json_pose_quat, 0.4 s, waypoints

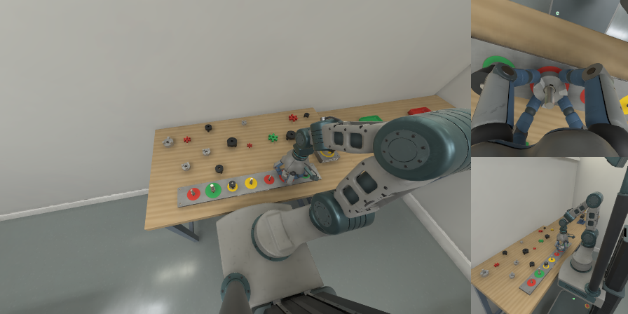R 291 -164 31, 0 0 -100, 50 87 0, 48, tips 0 -33 156, 33 0 156, 0 33 156, -33 0 156. Base. Head -12 56. Camera 9 148 686, 54 -12 -83, -21 -98 0
{"arm": {"position": [0.291, -0.164, 0.031], "rotation": [0.000, 0.256, 0.967, 0.000], "gripper": 0.048, "thumb": [0.000, -0.033, 0.156], "index": [0.033, 0.000, 0.156], "middle": [0.000, 0.033, 0.156], "ring": [-0.033, 0.000, 0.156]}, "base": [0.000, 0.000, 0.000], "head": [-0.215, 0.979]}

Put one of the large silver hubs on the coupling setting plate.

{"arm": {"position": [0.291, -0.164, 0.032], "rotation": [-0.001, 0.264, 0.965, 0.000], "gripper": 0.064, "thumb": [0.000, -0.043, 0.157], "index": [0.043, 0.000, 0.157], "middle": [0.000, 0.042, 0.156], "ring": [-0.042, 0.000, 0.157]}, "head": [-0.212, 0.976]}
